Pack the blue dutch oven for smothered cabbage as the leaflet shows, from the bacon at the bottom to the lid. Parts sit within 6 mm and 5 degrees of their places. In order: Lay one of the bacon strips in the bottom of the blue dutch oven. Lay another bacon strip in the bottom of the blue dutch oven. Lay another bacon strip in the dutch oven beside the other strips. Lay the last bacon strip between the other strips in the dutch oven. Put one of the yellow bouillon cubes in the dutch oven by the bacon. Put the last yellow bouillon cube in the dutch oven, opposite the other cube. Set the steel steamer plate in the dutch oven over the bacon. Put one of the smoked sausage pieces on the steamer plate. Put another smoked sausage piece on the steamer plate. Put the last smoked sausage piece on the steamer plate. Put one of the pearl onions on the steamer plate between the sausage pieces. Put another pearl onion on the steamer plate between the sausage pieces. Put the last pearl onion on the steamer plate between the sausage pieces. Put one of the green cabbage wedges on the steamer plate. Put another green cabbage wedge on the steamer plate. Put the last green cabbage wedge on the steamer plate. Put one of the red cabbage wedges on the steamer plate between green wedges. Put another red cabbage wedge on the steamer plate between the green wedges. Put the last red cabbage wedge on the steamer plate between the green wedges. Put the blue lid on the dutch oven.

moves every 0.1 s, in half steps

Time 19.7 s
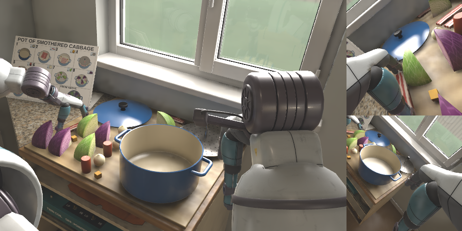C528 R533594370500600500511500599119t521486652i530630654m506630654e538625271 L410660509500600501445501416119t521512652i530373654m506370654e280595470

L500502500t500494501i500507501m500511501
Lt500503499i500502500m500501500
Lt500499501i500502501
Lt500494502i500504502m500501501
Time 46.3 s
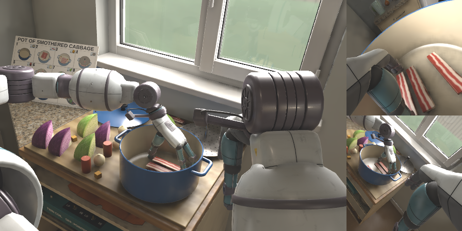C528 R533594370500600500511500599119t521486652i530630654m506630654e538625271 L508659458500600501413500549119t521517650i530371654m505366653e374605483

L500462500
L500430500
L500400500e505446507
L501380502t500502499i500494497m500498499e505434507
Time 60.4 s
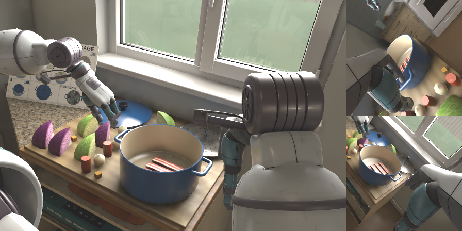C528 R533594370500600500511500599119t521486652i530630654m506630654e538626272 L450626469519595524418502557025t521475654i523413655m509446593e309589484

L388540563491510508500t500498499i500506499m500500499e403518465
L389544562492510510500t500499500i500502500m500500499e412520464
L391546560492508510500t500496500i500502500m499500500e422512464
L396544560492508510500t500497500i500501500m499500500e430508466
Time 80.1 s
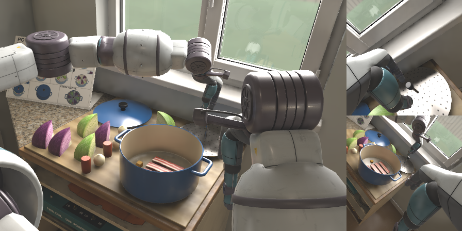C528 R533594370500600500511500599119t521486652i530630654m506630654e538625272 L542622498499600499452499413025t521473653i522410655m509445593e412571466

L523524562e524518486
L513514533503502498500
hold
hold
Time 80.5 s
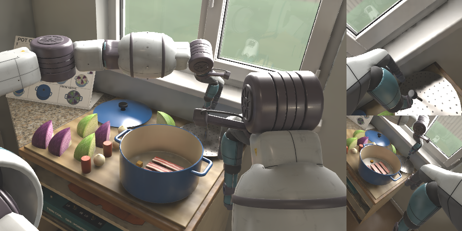C528 R533594370500600500511500599119t521486652i530630654m506630654e538625272 L544624504500600500450500413025t521473653i522410655m509445593e416573464

hold
hold
L500522500500498500500
L500540500
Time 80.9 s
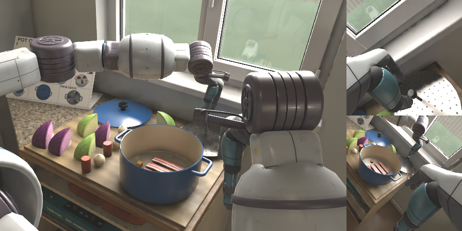C528 R533594370500600500511500599119t521486652i530630654m506630654e538625272 L544627504500600500451500413025t521473653i522410655m509445593e415574464

L500552500501498502500
L500546500
L500538500
L500528500
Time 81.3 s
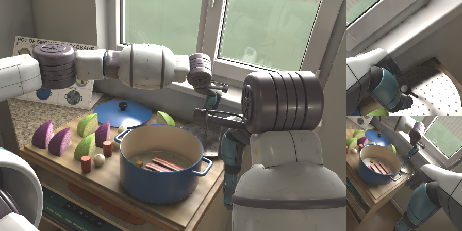C528 R533594370500600500511500599119t521486652i530630654m506630654e538625272 L544636504499600501451501413025t521473653i522410655m509445593e416579464

L500514500
hold
hold
Lt500496500i500501500
Lt500493500i500505500
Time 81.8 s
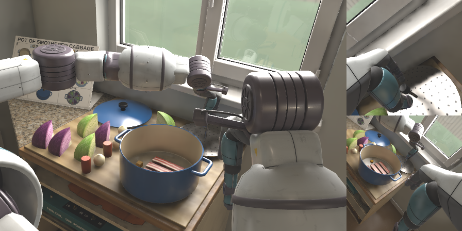C528 R533594370500600500511500599119t521486652i530630654m506630654e538625272 L544637504499600501451501413023t521471653i522411655m509445593e416580464

Lt500490500i501508500
Lt500489500i501510500
Lt500490500i501510500
Lt500499500i501504500
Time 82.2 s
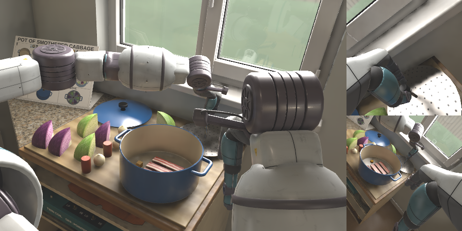C528 R533594370500600500511500599119t521486652i530630654m506630654e538625272 L544637503499600501451501413008t521462654i523421655m509445593e416580464

Lt500497499
Lt501491497i501508498m500500498
Lt502484495i502514496m500501496
Lt502482494i503517494
Lt502482495i503517495m500500496
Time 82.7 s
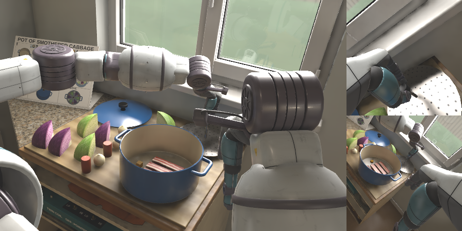C528 R533594370500600500511500599119t521486652i530630654m506630654e538625272 L544637504499600501451501413006t522460653i524422655m509446589e416580464

Lm500500496
Lt501482495m500500496
Lm500500496
hold
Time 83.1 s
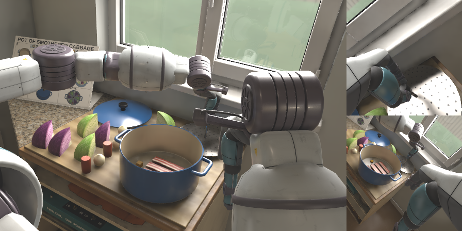C528 R533594370500600500511500599119t521486652i530630654m506630654e538625272 L544637504499600501452501413006t522460653i524422655m509446584e416580464

Lm500500496
L503492498
L512478492m500499497
L524450481e522468480
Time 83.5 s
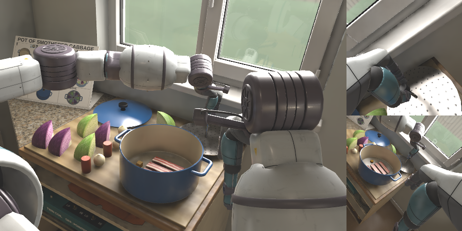C528 R533594370500600500511500599119t521486652i530630654m506630654e538625272 L545634503499600501452500413006t521460653i524422655m509445580e417580464

L538422467e539456466
L541396450e540446460
L532390437e534442465
L512394436t504483495m500499499e509442482
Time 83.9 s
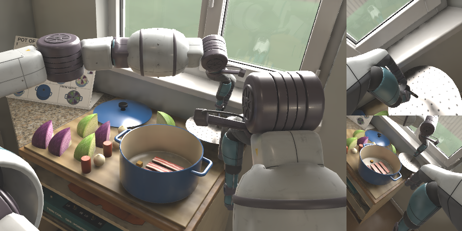C528 R534594370500600500511500599119t521486652i530630654m506630654e538625272 L553615493499600501452501413006t520459653i524422655m509445579e424570457

L491414438e493452500
L475434447e475460513
L464446452e468462520
L451452446e454466529
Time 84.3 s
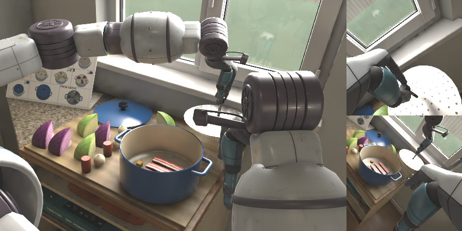C528 R533594370500600500511500599119t521486652i530630654m506630654e538625272 L547602482500600502452501412007t521460653i524422655m509444579e420561459

L433452434e443468537
L413458424e432468542
L399470421e426474544
L392488424e423482543
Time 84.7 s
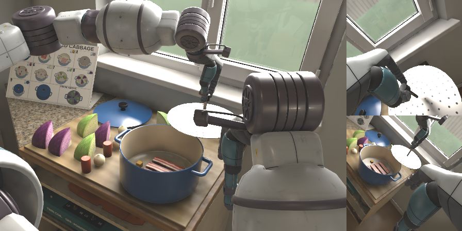C528 R533594370500600500511500599119t521486652i530630654m506630654e538625272 L530595466501600502452502413007t522460653i524422655m509444579e406555467

L390510428e426494541
L389522431e425500539
L391530434e432506535
L405528439e445504526
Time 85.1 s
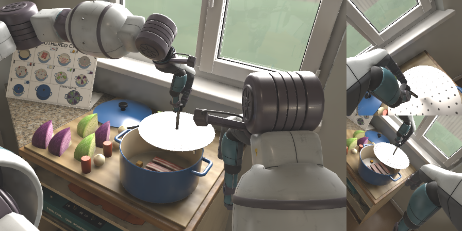C528 R533594370500600500511500599119t521486652i530630654m506630654e538625272 L508599452501600502451502413007t522460653i524422655m509444579e391554475

L427524451e465508517
L455514466e480504509
L481508484e491500504
L495504496
